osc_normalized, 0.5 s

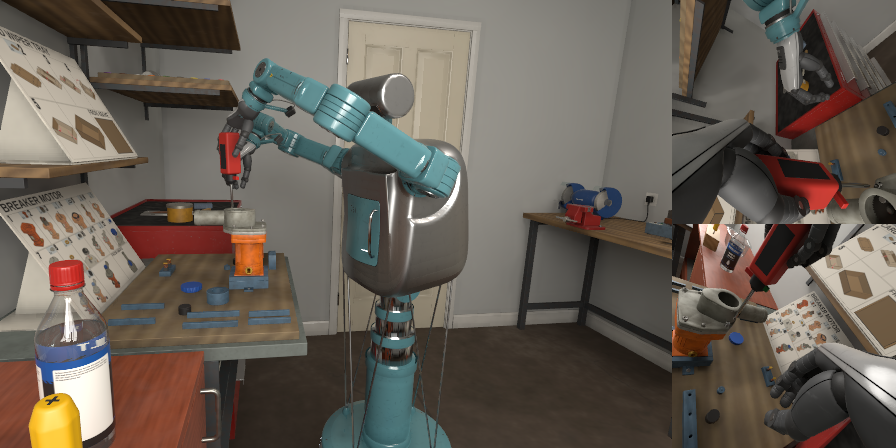R 450 -245 266, 0 0 -100, 91 42 0, 13, tips 15 33 124, 24 61 125, 6 61 125. L 508 -65 371, 35 11 -93, -32 95 0, 36, tips 16 -20 124, 22 -71 125, 5 -71 125. Base. Camera 704 1027 392, -42 -89 -19, -91 42 3

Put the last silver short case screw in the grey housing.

[0.000, 0.000, 0.000, 0.000, 0.000, 0.000, 0.73, 0.000, 0.000, 0.000, 0.000, 0.000, 0.000, 0.000, 0.000, 0.000, -0.033, -0.001, -0.012, 0.011, -0.017, 0.000, 0.56, 0.000, 0.000, 0.000, 0.000, 0.000, 0.000, 0.000, 0.000, 0.000, 0.000, 0.000, 0.000]
